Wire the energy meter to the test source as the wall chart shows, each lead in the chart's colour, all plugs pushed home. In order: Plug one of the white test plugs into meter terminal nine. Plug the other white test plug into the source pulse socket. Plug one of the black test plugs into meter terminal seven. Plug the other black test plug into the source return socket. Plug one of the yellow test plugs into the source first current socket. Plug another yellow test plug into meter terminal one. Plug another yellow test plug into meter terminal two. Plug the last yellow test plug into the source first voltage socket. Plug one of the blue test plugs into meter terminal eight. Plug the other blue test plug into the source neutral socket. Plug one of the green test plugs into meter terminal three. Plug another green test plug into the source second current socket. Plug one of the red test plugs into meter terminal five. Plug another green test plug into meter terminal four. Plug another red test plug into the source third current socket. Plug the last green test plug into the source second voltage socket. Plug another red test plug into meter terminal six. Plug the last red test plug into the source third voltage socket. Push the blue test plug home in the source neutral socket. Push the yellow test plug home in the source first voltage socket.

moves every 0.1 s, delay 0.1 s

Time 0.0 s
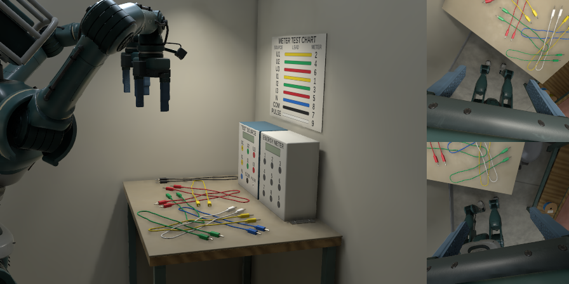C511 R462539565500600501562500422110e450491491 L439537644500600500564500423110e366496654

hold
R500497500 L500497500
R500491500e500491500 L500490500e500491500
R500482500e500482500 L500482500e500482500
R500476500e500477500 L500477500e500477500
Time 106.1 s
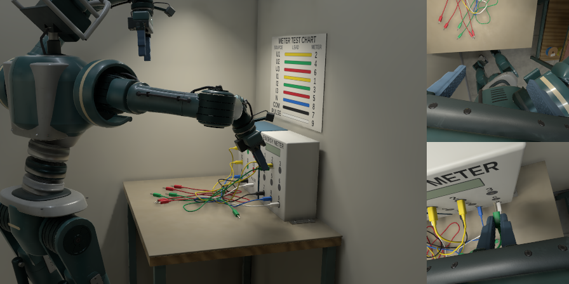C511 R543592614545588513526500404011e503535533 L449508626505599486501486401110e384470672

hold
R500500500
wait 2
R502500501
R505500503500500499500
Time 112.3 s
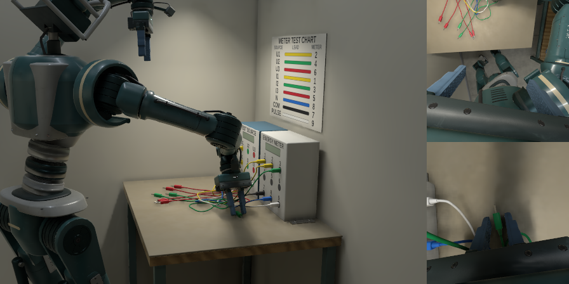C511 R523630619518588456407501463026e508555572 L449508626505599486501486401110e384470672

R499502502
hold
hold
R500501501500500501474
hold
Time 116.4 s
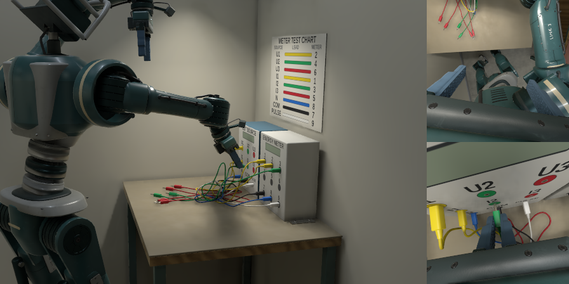C511 R528607687549586514527500404011e502547605 L449508626505599486501486401110e384469672

R513499504
R514499504
hold
R510499503
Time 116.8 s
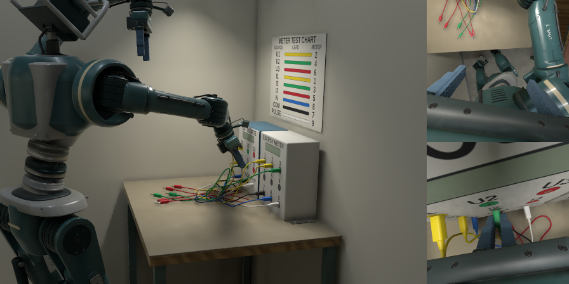C511 R531607688548587513527500404011e501547607 L448508626505599486501486401110e384469672

R503499501
R497499499
R495499499
hold
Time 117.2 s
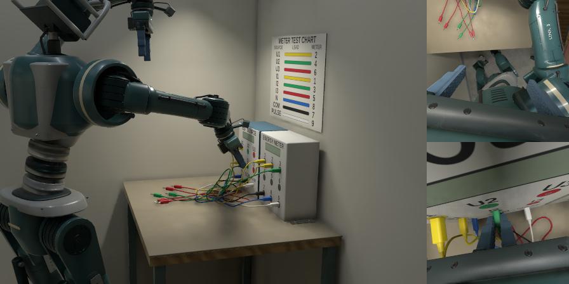C511 R531607688549586514527500404011e502547606 L449508626505599486501486401110e384469672

hold
R495499499499500500515
hold
R497498499
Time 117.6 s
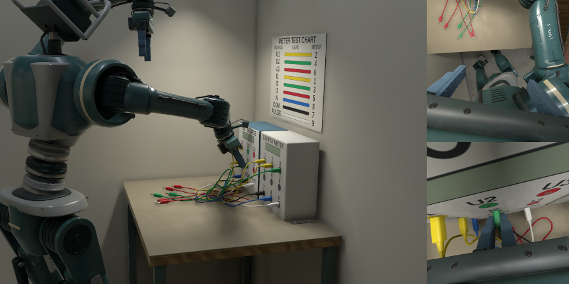C511 R531607688550585514527500404014e502547606 L449508626505599486501486401110e384469672

hold
R500500500500500501500
R495495498
R488489495e505491494
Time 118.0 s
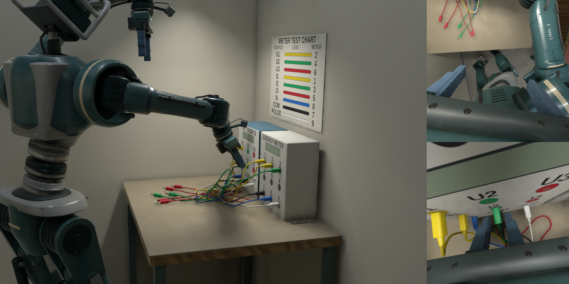C511 R530607688550586514527500404026e502547605 L449508626505599486501486401110e384469672

R475481490500497500500
R463478484500491499500
R456480480501475499500
R455486478501459498500
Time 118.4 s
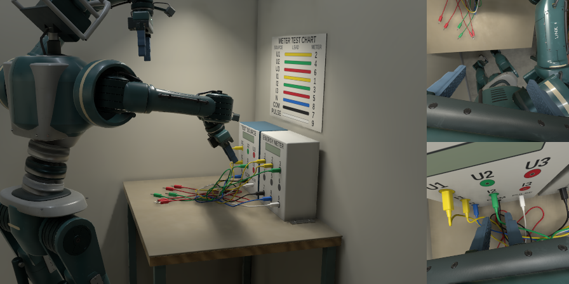C511 R520600684549585517533500406026e505543600 L449508626505599486501486401110e384470672

R459491478502450498500e515491445
R465496481502448499500e510491448
R469499483502448499500e506492452
R471500484503450499500e503491458
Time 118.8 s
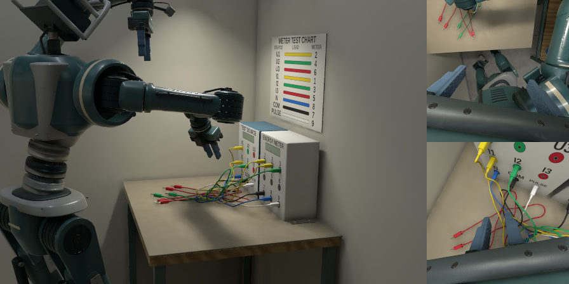C511 R503596675529584546585500447026e511540579 L449508626505599486501486401110e384469672

R475501486503454500500e501490469
R479502489503458500500
R481503490502461501500
R482504490502461501500
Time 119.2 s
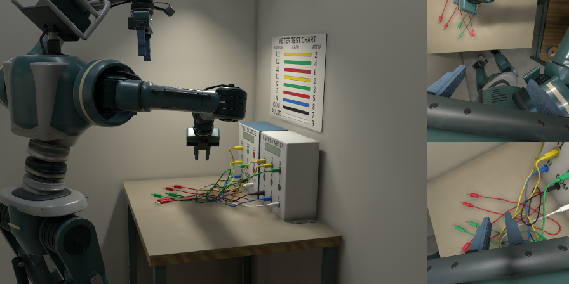C511 R492596668493582557599500512026e512536565 L449508626505599486501486401110e384469672

R482504490503462501500
R480506488502458501500e498521507
R478508487502453501500
R476511486502449502500
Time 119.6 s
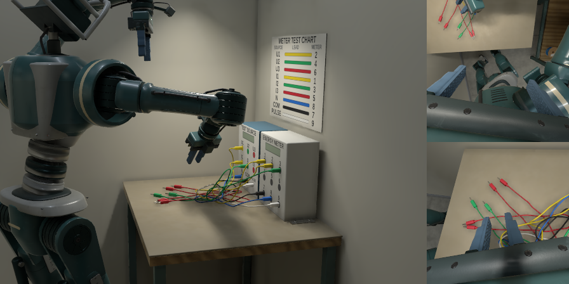C511 R484598664461580545576501565026e511541565 L449508626505599486501486401110e384469672

R475512485502448502500
R474516484502448502500e494512543
R474521484501449502500e491511545
R477527485500458502500e489513539
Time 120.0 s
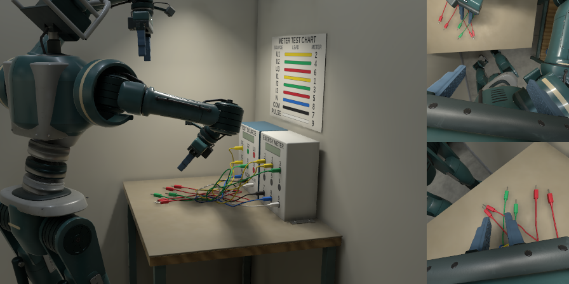C511 R473604657438578506510500600026e510548580 L449508626505599486501486401110e384469672

R481533488500473501500
R487531491500486500500
R494523495500495500500
R498513499
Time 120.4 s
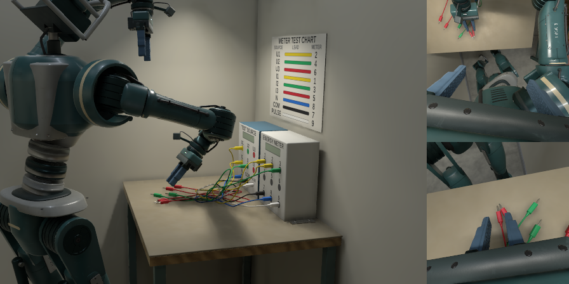C511 R465616652440576477465500594026e505554592 L449508626505599486501486401110e384469672

hold
hold
hold
hold
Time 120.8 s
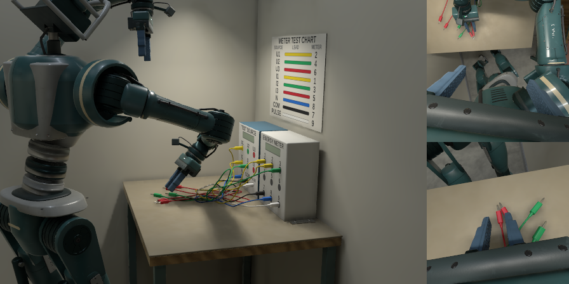C511 R464620652440576477465500594026e505556592 L449508626505599486501486401110e384469672

R502500500500500500493
R504500500
R505503500
R504506500
R502513499
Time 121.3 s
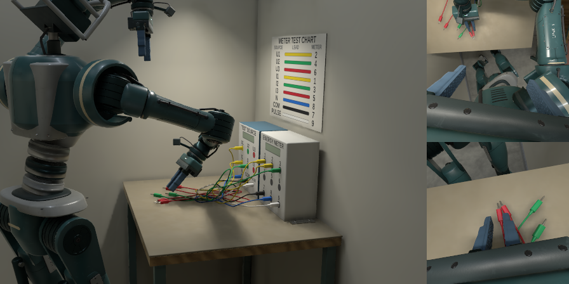C511 R465620652440576477465500594019e505556592 L449508626505599486501486401110e384470672

R501518499
R500520500
R500517500
R496511498
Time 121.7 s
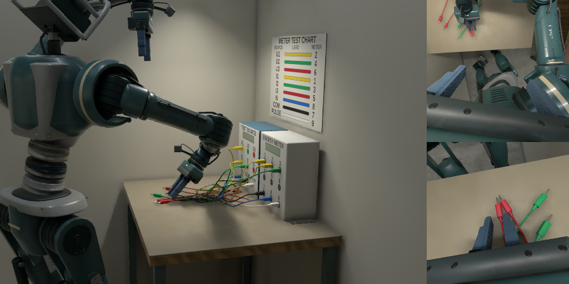C511 R466627652440576477465500594019e503559593 L449508626505599486501486401110e384470672

R492505497
R492502497e501498499
R494502498
R496503498
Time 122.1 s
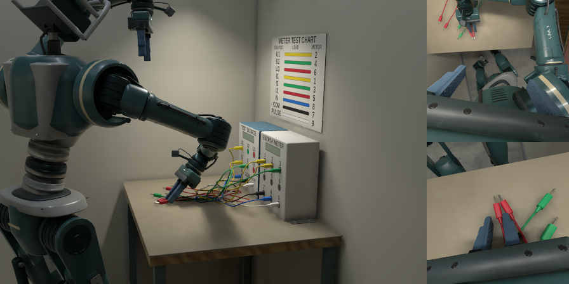C511 R464630651440576477465500594019e502560593 L449508626505599486501486401110e384469672

hold
R498503499
R498503499500500500481
hold
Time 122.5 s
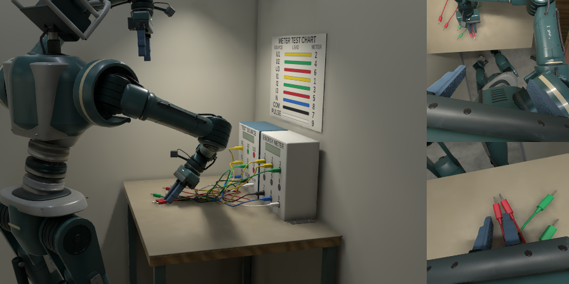C511 R463630651440576477465500594019e503560593 L449508626505599486501486401110e384469672

hold
hold
hold
hold
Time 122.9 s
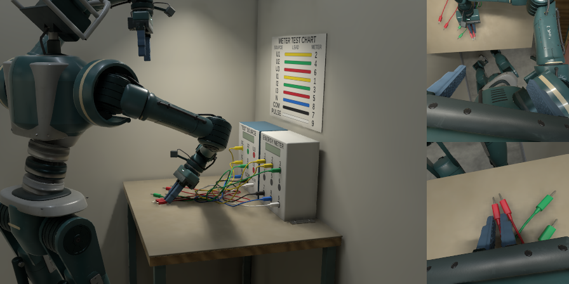C511 R463630651439576478465500594011e503561593 L449508626505599486501486401110e384469672

R500495498
R501486498
R504470498501500497500
R509458494502500493500
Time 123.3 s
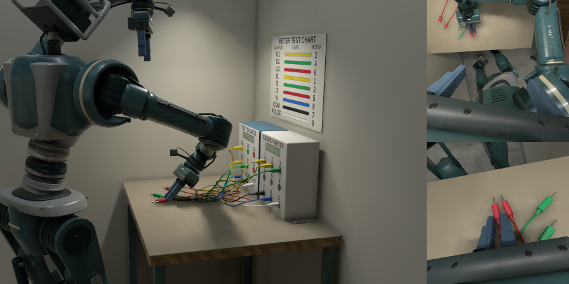C511 R463627650440577477465500594011e503559592 L449508626505599486501486401110e384469672

R517450488505501485500e518462474
R526448482508504478500
R534453476506517478500
R538462473503531483500
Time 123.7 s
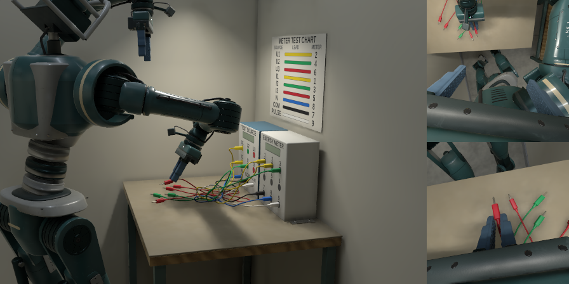C511 R468610647453587483467500594011e510545581 L449508626505599486501486401110e384469672

R537474475500540491500
R533483478499545497500
R528490482499548500500
R526494484499549501500
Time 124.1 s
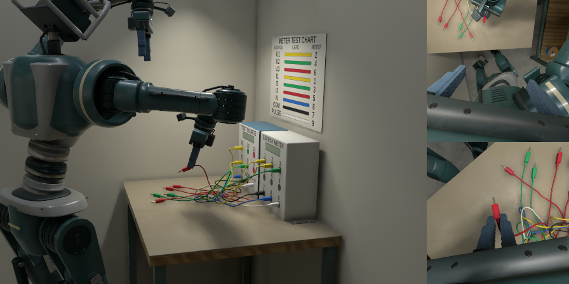C511 R486595635471595507523500597011e511536556 L449508626505599486501486401110e384470672

R524497485500549501500
R522498487500548501500
R520500489500548500500
R519501490500548500500
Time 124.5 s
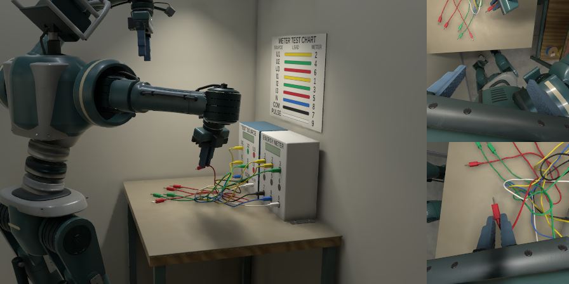C511 R496593628482595526582500557011e506534539 L449508626505599486501486401110e384469672

R519502490500549501500
R519503491501549501500
R517505492504548499500
R517505493506549498500
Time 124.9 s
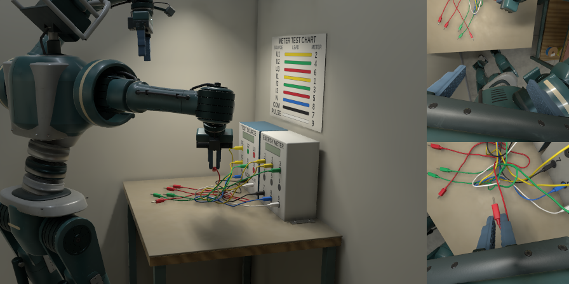C511 R504594624503595532599500489011e502533531 L449508626505599486501486401110e384469672

R517506493508548496500
R518508494509548493500e505502507
R520510495509546489500e509506516
R524511497509543485500e514510526
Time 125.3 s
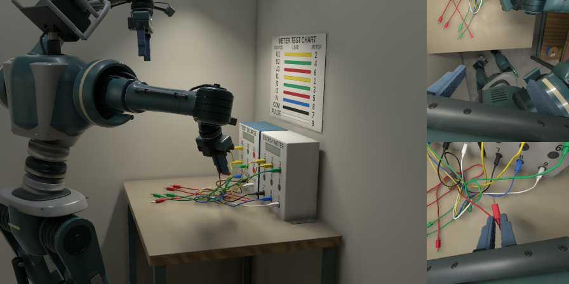C511 R511596621529591531574500432011e501534531 L449508626505599486501486401110e384469672

R533518502508531484500
R544521509507517486500
R542519514503507492500
R534511518501502497500
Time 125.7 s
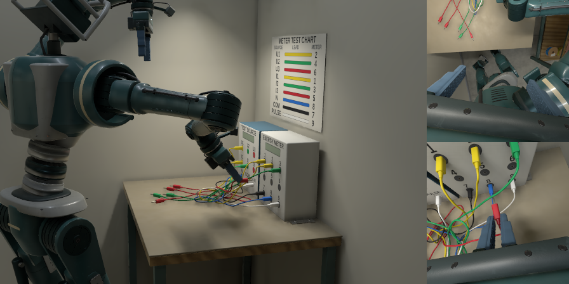C511 R526604622562576518528500404011e506539541 L449508626505599486501486401110e384470672

R522505517
R512502512
R505500506
hold
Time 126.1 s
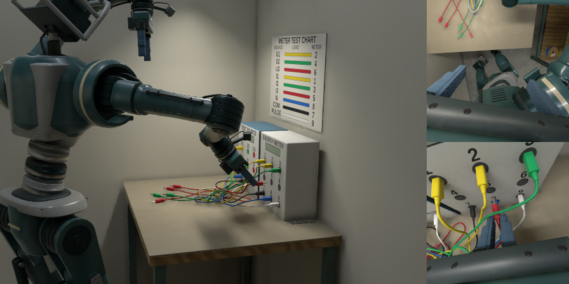C511 R536607628564575517526500403011e508541548 L449508626505599486501486401110e384470672

hold
R503499502501502499500
R506499503501504499500
R508500503
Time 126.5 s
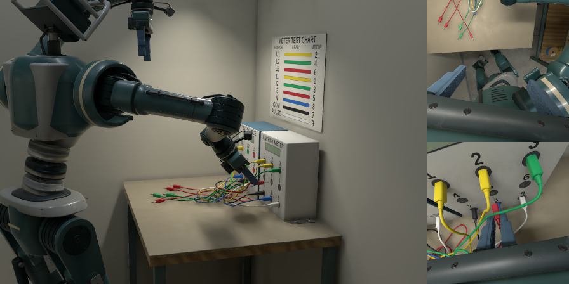C511 R537607629565574517524501403011e508541549 L449508626505599486501486401110e384470672

R508500503500501500500
R509500503
R510500503
R513500503
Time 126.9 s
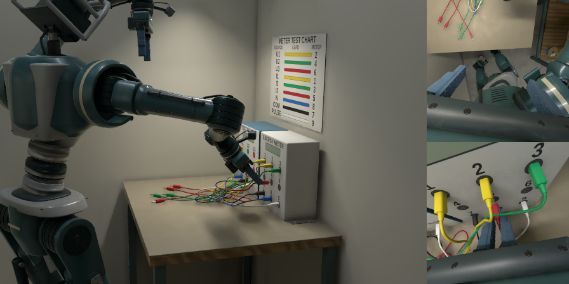C511 R541606630565574515522501403011e509542550 L449508626505599486501486401110e384470672

R517500504
R515500504
R516500504
R517500504
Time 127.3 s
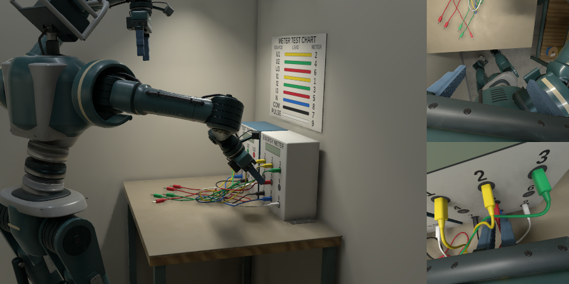C511 R542607631564575515523500403011e509542551 L448508626505599486501486401110e384470672

R514500503
R505500500
R499500499
R498500499
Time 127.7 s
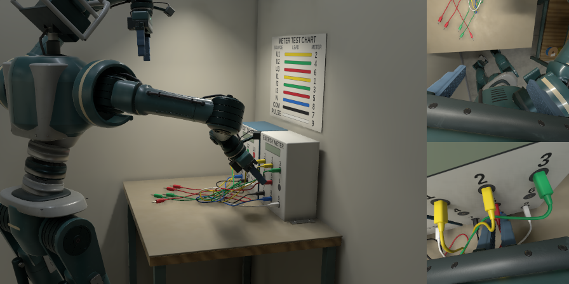C511 R544607631564575515523500403011e509542551 L449508626505599486501486401110e384470672

hold
R498500499
hold
R498499499500501500515
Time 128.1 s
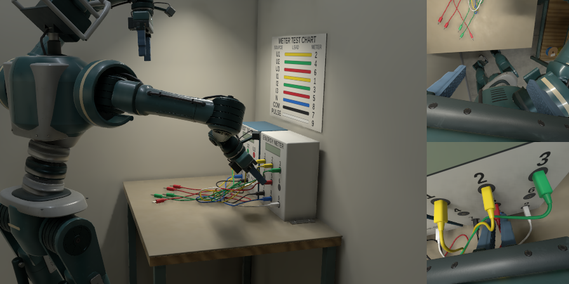C511 R544607631566574516523501403011e509542551 L449508626505599486501486401110e384470672

hold
hold
hold
R499500500
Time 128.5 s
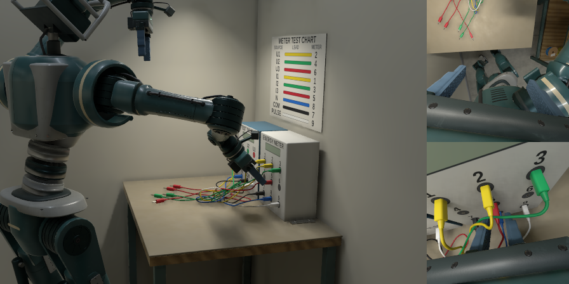C511 R543606631566574515522501402025e509542551 L449508626505599486501486401110e384470672

R495496500
R489490500499499500500
R476482502499498500500
R462478507500494500500e501492500
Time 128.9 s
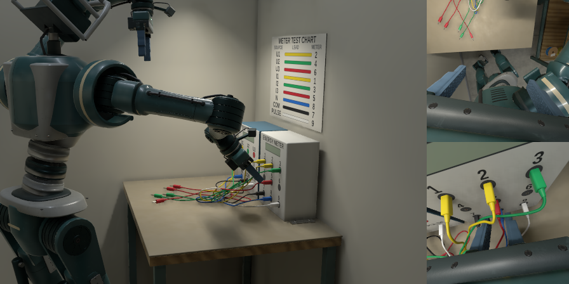C511 R541604631566574515522500403026e509542550 L449508626505599486501486401110e384470672

R452479515500480500500
R446483521500466501500
R448490522500457501500
R453495522500452501500
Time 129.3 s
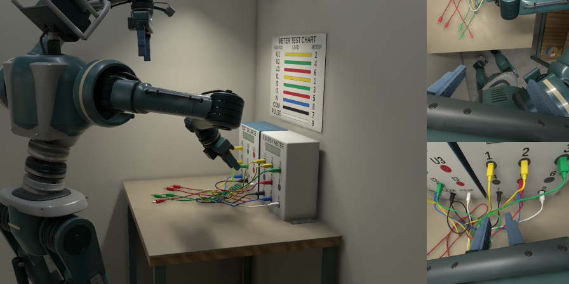C511 R518595638555574538556500417026e508539547 L449508626505599486501486401110e384469672

R458499522500451501500
R461501522500452500500
R466502521500455500500e501493502
R471503518500460500500e505490509
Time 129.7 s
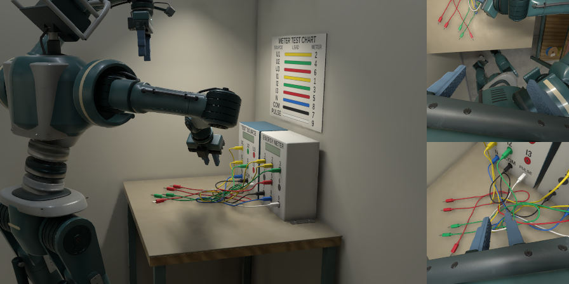C511 R500595647518575563596500473026e506537540 L449508626505599486501486401110e384469672

R474504517500463500500
R476506516500464500500
R476507516500464500500
R474509517500464500500
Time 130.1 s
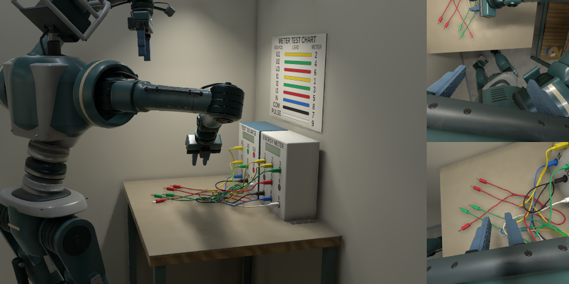C511 R489597654482576563596500528026e509534547 L449508626505599486501486401110e384470672

R472512518500462500500
R470516519500459500500
R467524522500457499500
R466531522500461499500
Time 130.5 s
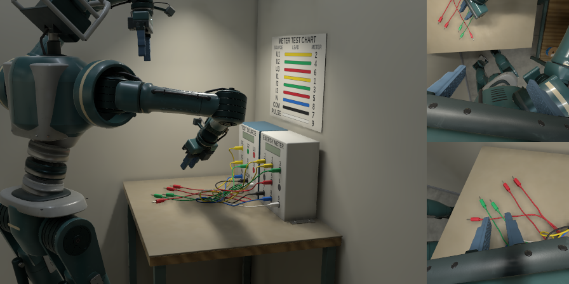C511 R479602661454576546571501570026e512538564 L449508626505599486501486401110e384470672

R474533517501476500500
R485531510501490500500
R493524504500497499500
R498515501
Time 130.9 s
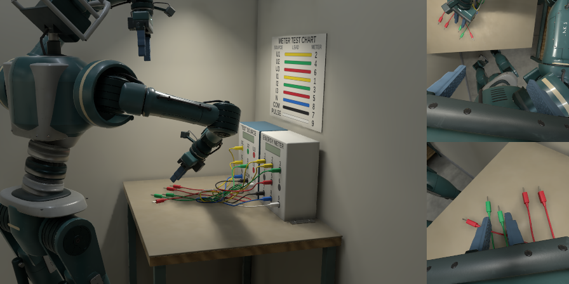C511 R467617669440576524538501592026e509549584 L449508626505599486501486401110e384470672

R500507501
hold
hold
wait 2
R499506500
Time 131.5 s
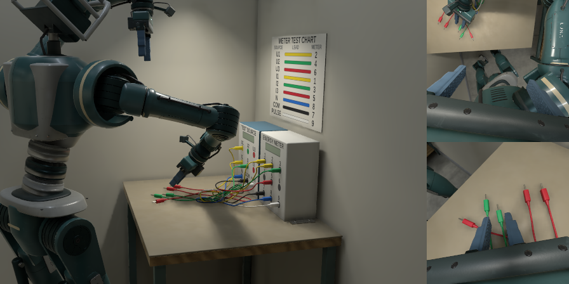C511 R467620669441577524538500592026e508551585 L449508626505599486501486401110e384470672

R497513501500499500500
R495518502
R495520502500499500500
R496518502
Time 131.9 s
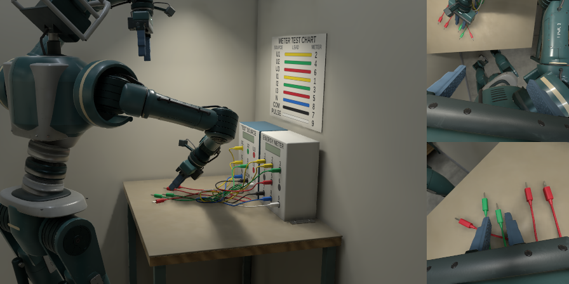C511 R466624670440577524538501593026e507554587 L449508626505599486501486401110e384470672

R497514502500499500500
R498509501e497502505
R498505500
hold
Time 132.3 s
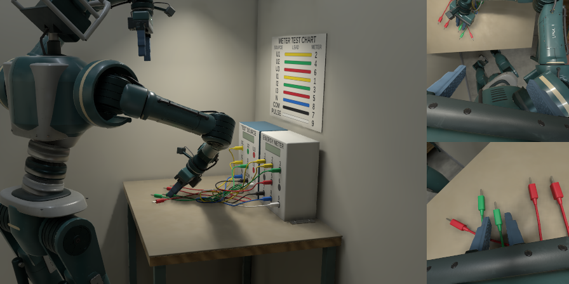C511 R465630670440577523536501593026e505557589 L449508626505599486501486401110e384470672

hold
R500502500500500500474
hold
hold
